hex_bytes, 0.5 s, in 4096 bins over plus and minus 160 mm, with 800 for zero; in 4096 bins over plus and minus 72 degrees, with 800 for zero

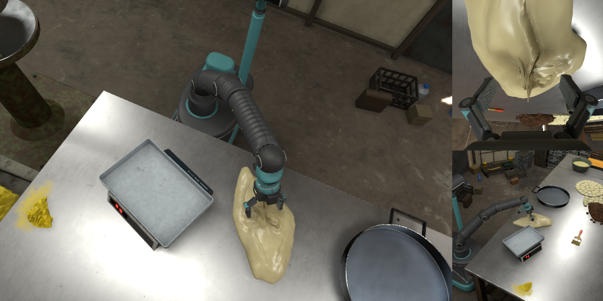R 237 938 256, 11 92 -38, 96 0 27, 96. Camera 1014, 11 89 45, 99 -12 0

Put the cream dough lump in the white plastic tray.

80B7FDA4B80480E7FE000
